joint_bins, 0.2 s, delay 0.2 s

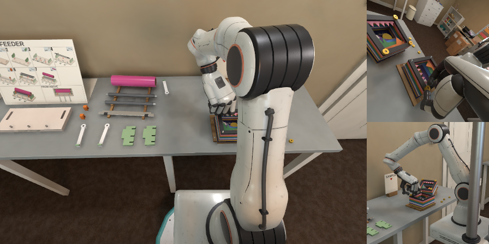R joints -9 26 97 -51 111 122, 516 -2 860, 1 1 -100, -82 -57 -1, 5, tips 24 47 154, 25 86 155, 9 62 96, -14 59 86, -31 58 78. Torso joints 417. Base. Head 0 54. Camera 15 157 1473, 58 0 -81, 0 -100 0

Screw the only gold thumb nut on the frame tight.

120 100 166 114 71 98 11 128 128 128 128 128 128 128 128 130 128 127 128 128 128 129 128 128 128 128 128 128
